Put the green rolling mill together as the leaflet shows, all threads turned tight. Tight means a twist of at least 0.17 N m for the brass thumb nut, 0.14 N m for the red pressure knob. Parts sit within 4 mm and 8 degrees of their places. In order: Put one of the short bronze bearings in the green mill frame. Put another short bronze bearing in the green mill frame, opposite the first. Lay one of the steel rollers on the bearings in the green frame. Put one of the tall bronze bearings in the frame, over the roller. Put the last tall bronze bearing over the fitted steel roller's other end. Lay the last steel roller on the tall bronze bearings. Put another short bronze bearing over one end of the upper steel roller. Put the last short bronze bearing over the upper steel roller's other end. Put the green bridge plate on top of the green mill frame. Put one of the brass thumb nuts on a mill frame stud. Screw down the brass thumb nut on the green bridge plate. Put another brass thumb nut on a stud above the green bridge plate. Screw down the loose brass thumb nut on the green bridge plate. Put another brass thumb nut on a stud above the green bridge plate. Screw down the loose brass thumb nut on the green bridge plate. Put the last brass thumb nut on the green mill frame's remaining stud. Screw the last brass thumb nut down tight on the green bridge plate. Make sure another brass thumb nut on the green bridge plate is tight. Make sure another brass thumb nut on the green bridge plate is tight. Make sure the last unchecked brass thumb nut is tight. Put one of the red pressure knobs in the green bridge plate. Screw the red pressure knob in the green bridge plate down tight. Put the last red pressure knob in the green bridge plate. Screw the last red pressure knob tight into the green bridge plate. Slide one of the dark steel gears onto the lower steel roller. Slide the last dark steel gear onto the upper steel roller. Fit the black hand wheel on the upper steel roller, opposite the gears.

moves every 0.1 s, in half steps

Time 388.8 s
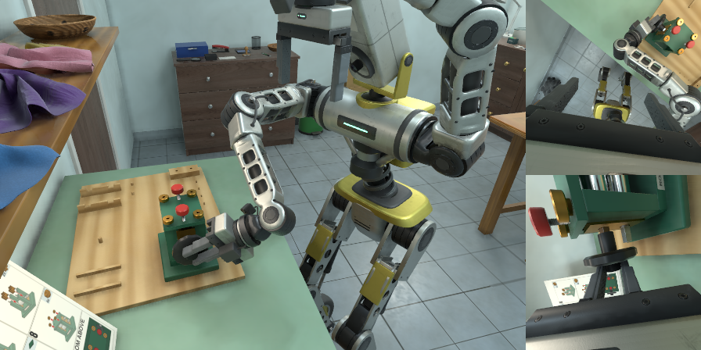C531 R459639399414550503550585517025e488580459 L519547400500600500437500578110e584522409

R499500510
hold
hold
R503500501500502500510
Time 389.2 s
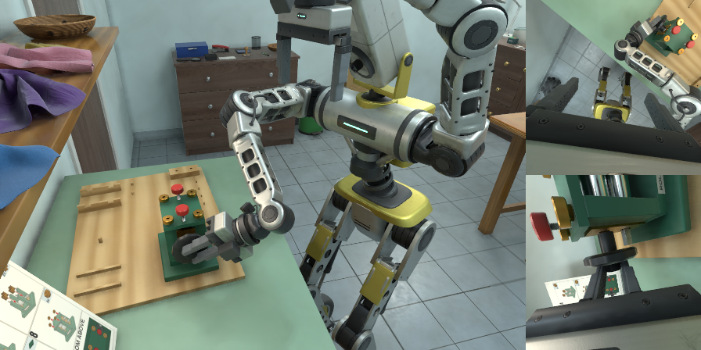C531 R459639400414550503550585516025e487579460 L519547400500600500437500578110e584522409

hold
hold
hold
hold
R510494494501500497500
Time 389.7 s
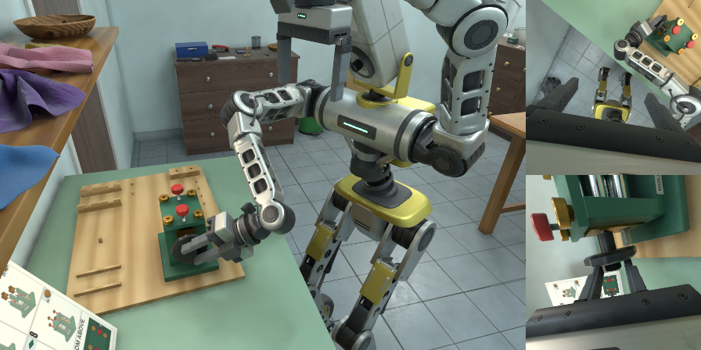C531 R459639400414550504550585516035e487580460 L519547400500600500437500578110e584522409

R527486483499500494500
R541466468499500482500
R547444455499500463540
R549430447498500450540
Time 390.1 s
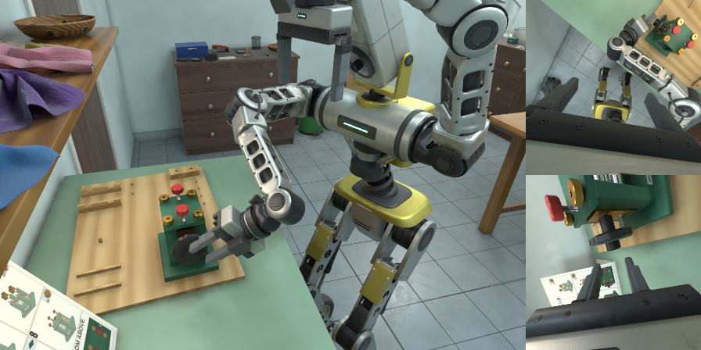C531 R466633395420559504559579516039e490576458 L519547400500600500437500578110e584522409

R548424445497500445540
R541440452498498454535
R529468463499498468500
R515490479500500484500
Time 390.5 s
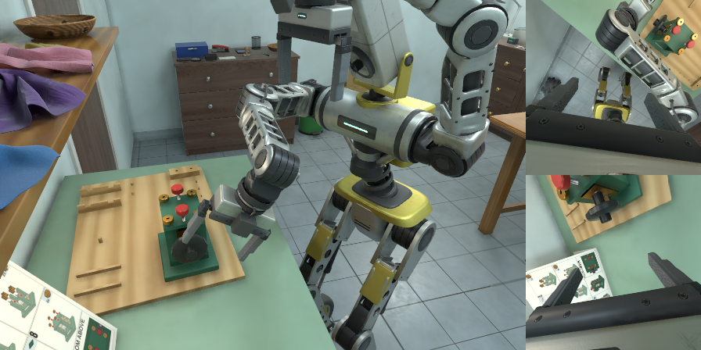C531 R476619383448586502585551515110e498573454 L519547400500600500437500578110e584522410

R505498492500500496500
hold
R500500500
hold
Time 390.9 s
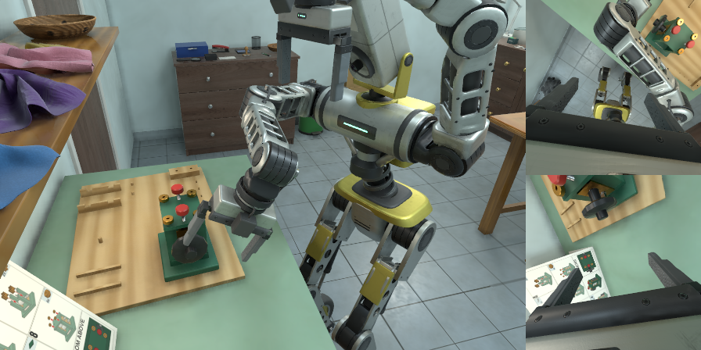C531 R477619382450587502586549515110e499573453 L519547400500600500437500578110e584522409

hold
hold
hold
hold
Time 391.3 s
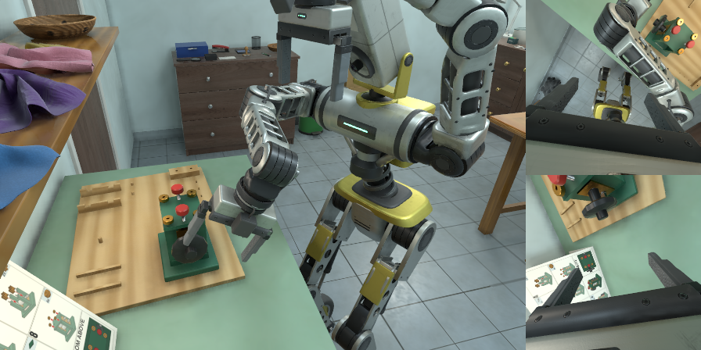C531 R477619382450587502586549515110e499573453 L519547400500600500437500578110e584522409

done
